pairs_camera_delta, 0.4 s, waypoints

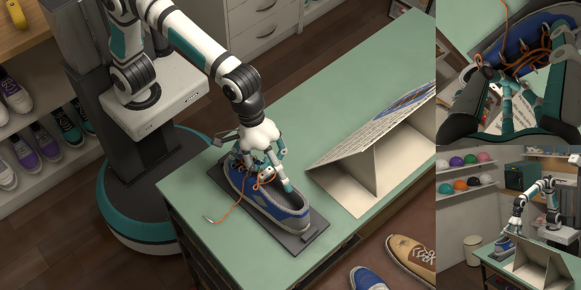R 125 55 1176, 29 76 59, 71 -58 39, 0, tips 0 -6 135, 99 -32 140, 5 5 137, -6 5 136, -99 -32 140. Base. Camera 1114, -8 -58 -81

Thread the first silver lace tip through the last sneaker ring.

position x=-6 y=-6 z=-6 rotation rx=+0.1 ry=-0.1 rz=+0.2 grip=+1 thumb thumb_x=+0 thumb_y=+12 thumb_z=-10 index index_x=-8 index_y=+2 index_z=+5 middle middle_x=-8 middle_y=-9 middle_z=-9 ring ring_x=+9 ring_y=-9 ring_z=-8 little little_x=+6 little_y=+2 little_z=+3 | base forward=+0 left=+0 turn_left=+0.0
